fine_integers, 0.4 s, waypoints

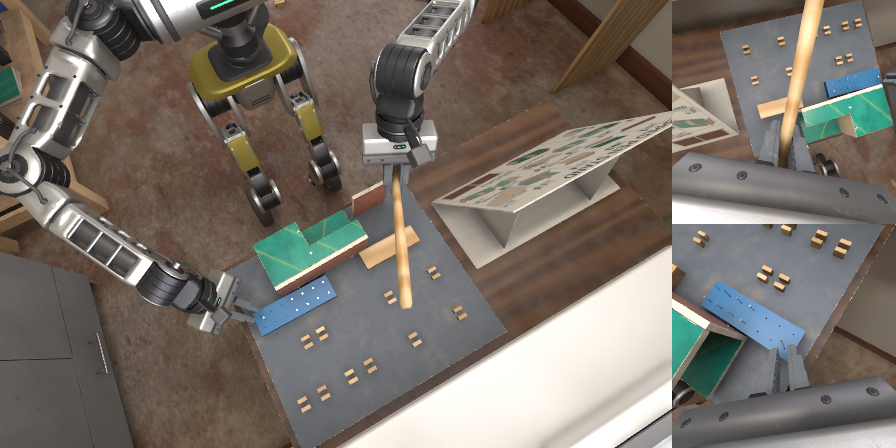R 582 -252 63, 36 35 -86, 69 -72 0, 12. L 549 101 251, 32 -15 -94, -46 -89 -2, 12. Base. Camera 754 -88 806, -33 11 -94, 47 88 -6
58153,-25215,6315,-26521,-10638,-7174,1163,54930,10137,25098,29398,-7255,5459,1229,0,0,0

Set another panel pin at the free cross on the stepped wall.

58980,-24247,4317,-26335,-10693,-7330,1163,54917,10144,25177,29397,-7252,5469,0,12,1,1
